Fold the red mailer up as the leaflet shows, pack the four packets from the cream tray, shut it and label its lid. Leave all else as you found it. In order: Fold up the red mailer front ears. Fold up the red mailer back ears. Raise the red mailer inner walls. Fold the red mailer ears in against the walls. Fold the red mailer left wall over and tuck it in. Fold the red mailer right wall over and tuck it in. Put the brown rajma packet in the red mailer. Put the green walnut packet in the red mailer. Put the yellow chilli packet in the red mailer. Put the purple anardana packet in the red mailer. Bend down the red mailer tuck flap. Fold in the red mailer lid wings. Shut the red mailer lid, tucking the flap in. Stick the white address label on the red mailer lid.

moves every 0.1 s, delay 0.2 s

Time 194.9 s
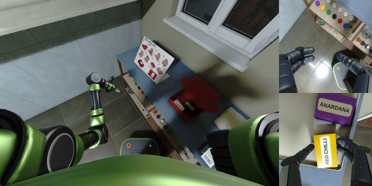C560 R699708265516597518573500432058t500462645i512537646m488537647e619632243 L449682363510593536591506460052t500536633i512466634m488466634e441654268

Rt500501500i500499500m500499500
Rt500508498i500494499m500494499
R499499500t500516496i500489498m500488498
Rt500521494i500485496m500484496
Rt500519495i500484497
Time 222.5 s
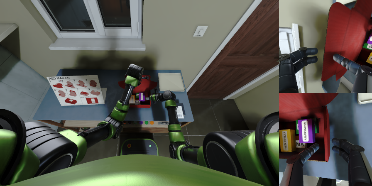C560 R528706350484593534599516502029t500477646i512523647m488523647e556657245 L499657381504560580499580440033t500526629i512475630m488475630e462649279

Rt500503500i500497500m500497500 L500507495509500501500t500495500i500505500
Rt500506498i500495499m500495499 L500503492516500500500t500495500i500505500m500505500
Rt500513494i500490496m500490496 L500501490521500500500t500495500i500505500m500505500
Rt500520490i500485493m500485493 L499502491524500499500t500495500i500505500
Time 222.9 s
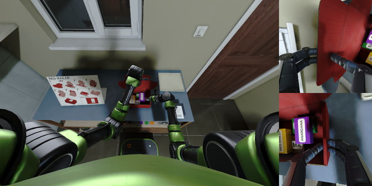C560 R528710350484592534599516502010t500486645i512513646m488513646e556657245 L499662381503560580498580440022t500520629i512481630m488481630e462650277

Rt500513494i500491496m500491496 L499502492526500499500t500498499i500502499m500501499
Rt500512495i500492497m500492497 L499502494526500499500t500493495i500506496m500506496
Ri500491497 L499503495526500500500t500488492i500510494m500511494
R500501499t500513494i500491496 L499503496527500500500t500486491i500513493m500513493
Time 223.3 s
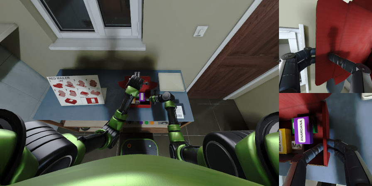C560 R528711351484592535599516502005t500488644i512511645m488511645e556657245 L499662379503540592499592460016t500516629i512483632m488482631e457654265

R500502499 L499504498527500499500t500488494
L499505499526500499500t500492497m500512494
L499505500524500499500t500495500
L500505499519501500500i500513493m500513493
